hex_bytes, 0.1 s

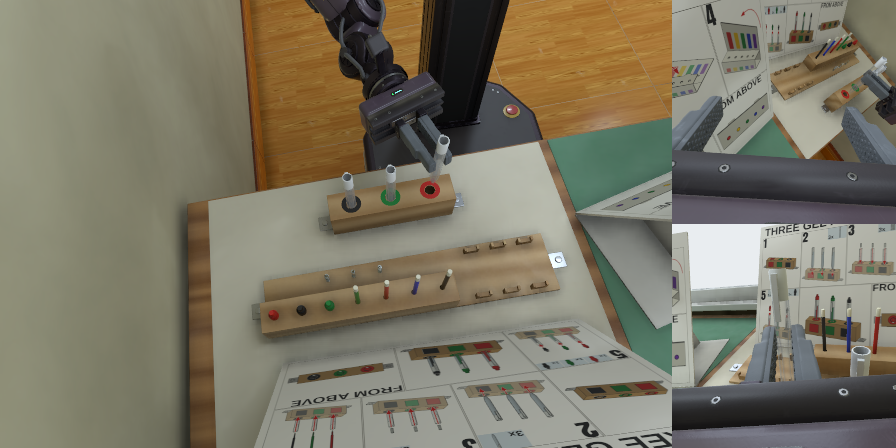R 77 544 333, 43 -3 -90, -90 4 -43, 13. L 434 427 382, -61 51 -61, -79 -33 52, 110. Base. Camera 1426, -10 91 41, 99 11 0

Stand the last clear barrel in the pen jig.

7E38067E780885A7E6FFF800800800800800800000800800800
